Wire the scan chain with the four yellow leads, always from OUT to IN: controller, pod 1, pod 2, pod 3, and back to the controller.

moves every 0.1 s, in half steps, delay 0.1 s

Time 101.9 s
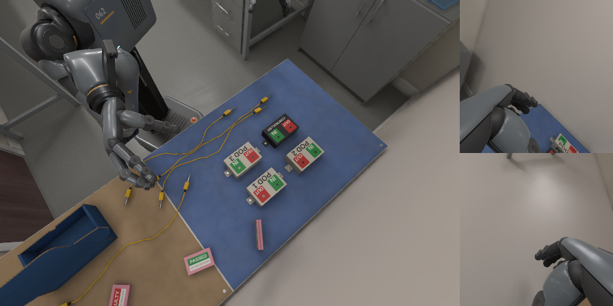C571 R466594283585541467476475406096t517487622i529606624m506607625r482607621e403667330 L530619411505544410401495491096t517513622i529394624m506393625r482393621e465644518

hold
B502500495
B509500483
B517499466
R501504493 L503502492 B525499449
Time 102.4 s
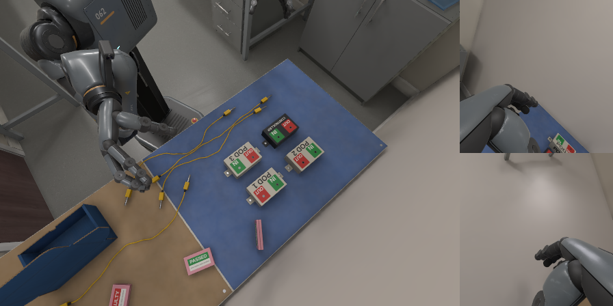C571 R461594279584540463472475408096t517487622i529606624m506607625r482607621e402667328 L532618404501543410400495496096t517513622i529394624m506393625r482393621e473644512

B531498439
B535498433
L499500498 B536498430
B535498431
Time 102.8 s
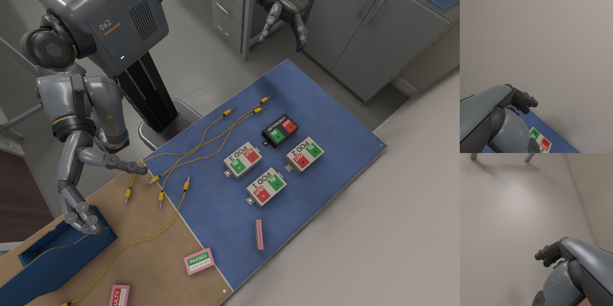C571 R444594258575541448454475415096t517487622i529606624m506607625r482607621e394667319 L537619366484544412401495516096t517513622i529394624m506393625r482393621e500644485

B532498438
B527498448
B521499462
B512499478
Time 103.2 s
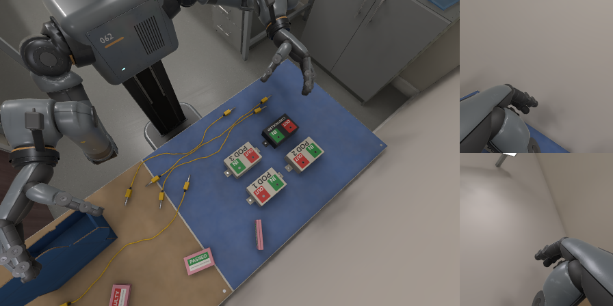C571 R427595244566541437442475423096t517487622i529606623m506607625r482607621e388667313 L536619337470544415405494530096t517513622i529394624m506393625r482393621e515644464

R500496506 L499498507
R501496508 L500496511
R500496506
hold
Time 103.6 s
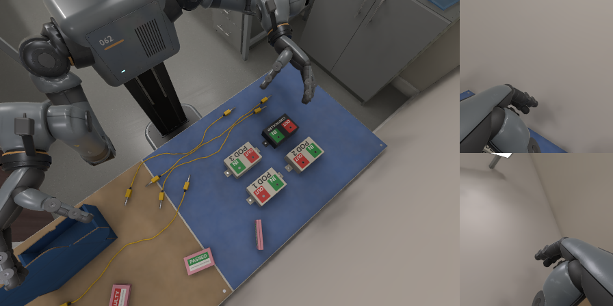C571 R424594244565541436440475424096t517487622i529606623m506607625r482607621e386667312 L535618334469544416406495532096t517513622i529394623m506393625r482393621e519644458

hold
hold
hold
hold
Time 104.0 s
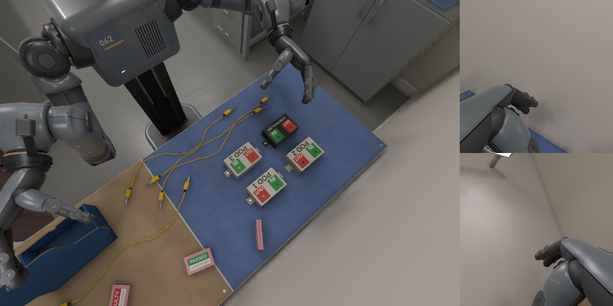C571 R425595243565541436440475424096t517487622i529606623m506607625r482607621e386667312 L536619334469544416406495532096t517513622i529394624m506393625r482393621e519644458

hold
hold
B500500500
Lm500513500r500505501
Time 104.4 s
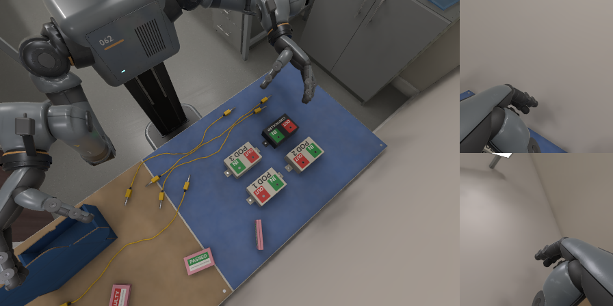C571 R425594243565541436440475424096t517487622i529606623m506607625r482607621e386667312 L535619334469544416406495532096t517513622i529394624m506393625r482393621e519644458

Lm500539491r502527499
Li500501500m500556469r505559478
Lm500545455r504557453
Lm500521462r502533450
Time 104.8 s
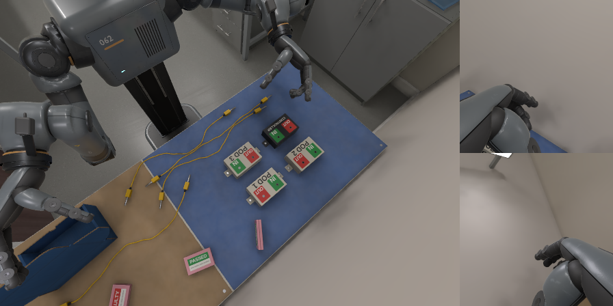C571 R425594243565541436440475424096t517487622i529606623m506607625r482607621e386667312 L535619334469544416406495532076t517513622i529395624m506445604r486442609e519644458

Lm500505481r500508470
Lr500500490
Lr500500497
hold
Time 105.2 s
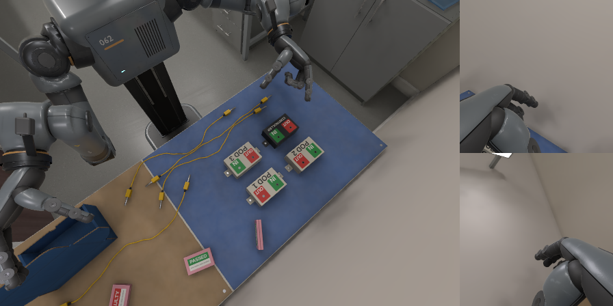C571 R425594243565541436440475424096t517487622i529606623m506607625r482607621e386667312 L535619334469544416406495532071t517513622i529395624m506456576r487460568e519644458

Rm500487500r500495501 Lr500500499
Rm500461491r502473499
Ri500499500m500444469r505441478
Rm500455455r504443453
Rm500479462r502468450
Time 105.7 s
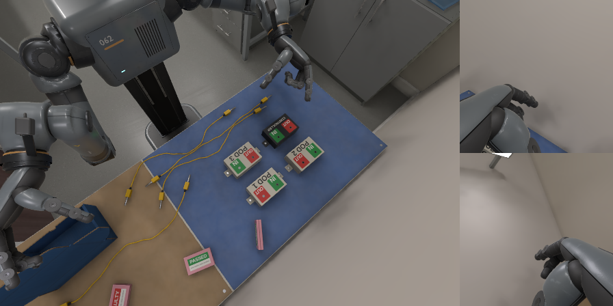C571 R425594243565541436440475424081t517487622i529605624m506565613r485572618e386667312 L535619334469544416406495532071t517513622i529395624m506456576r487460567e519644458

hold
Rm500499494r500499492
Rr500500497
Le502492506
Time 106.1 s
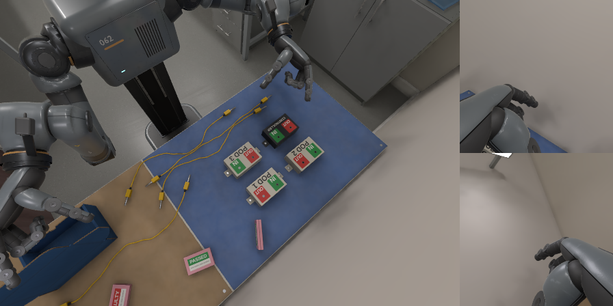C571 R425594243565541436440475424071t517487622i529605624m506544575r487540569e386667312 L535619334469544416406495532071t517513622i529395624m506456576r487460567e519644458

Le506470519
Le509450527
Le508442529
Le507438527
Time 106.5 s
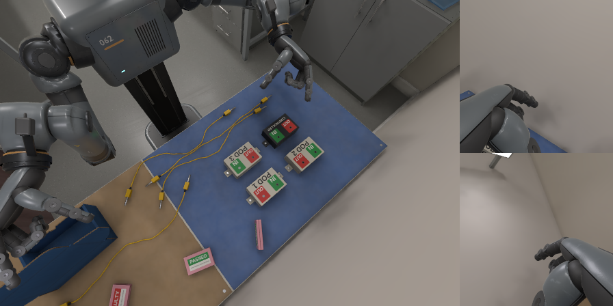C571 R425594243565541436440475424071t517487622i529605624m506544575r487540567e386667312 L536619334469544416406495532071t517513622i529395624m506456576r487460567e520638461

R503504503501498502500t500504501i499491501 L494496496494502502500t500496501i499509501e503460518
R515516511503496507500t500510502i499485502 L479486487484506509500t500490502i499515502e498508496
R527528519504494514500t500510501i499485501 L466474480473510513500t500490501i499515501e493544483
R530538520506490519500t500512500i499487500 L455460475461512521500t500488500i499513500
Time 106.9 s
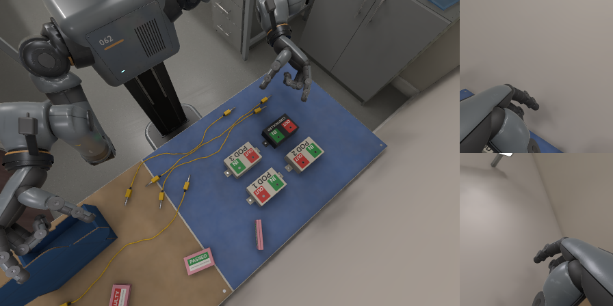C571 R426596244565543437442474423062t517492623i528596625m506544575r487540567e386667312 L533617333466538414406494534061t517508623i528404625m506456576r487460567e521631464

R527546519507488523500t500512500i499489500 L449452476455514527500t500488500i499511500
R526550522507486527500t500512500i499489500 L444442480448516532500t500488500i499511500
R524552522508484529500t500513500i499488500 L447438487446516537500t500487500i499512500
R523552523507484527500t500512500i499489500 L454436498448516541500t500488500i499511500
